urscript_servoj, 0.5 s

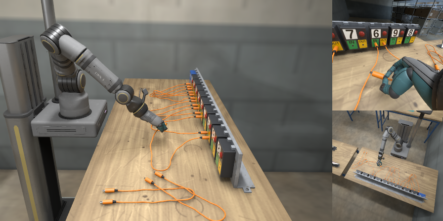R joints 94 35 63 125 -40 3 51, 463 -170 911, 32 49 -81, 72 -69 -13, 0, tips 15 28 90, 16 44 91, 6 37 57. Torso joints 539. Base. Camera 444 -1153 1422, 3 92 -40, 100 -3 3
servoj([1.6429, 0.6051, 1.0973, 2.1881, -0.6922, 0.0596, 0.8918])
rq_move(255)
set_thumb([0.015, 0.028, 0.090])
set_index([0.016, 0.044, 0.091])
set_middle([0.006, 0.037, 0.057])
set_torso([0.539])
set_base([0.000, 0.000, 0.0000])

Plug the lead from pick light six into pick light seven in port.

servoj([0.6140, 0.3062, 0.2151, 2.1767, -0.2142, -0.0630, 1.1078])
rq_move(253)
set_thumb([0.015, 0.031, 0.089])
set_index([0.016, 0.042, 0.090])
set_middle([0.006, 0.037, 0.056])
set_base([0.000, 0.000, 0.0001])
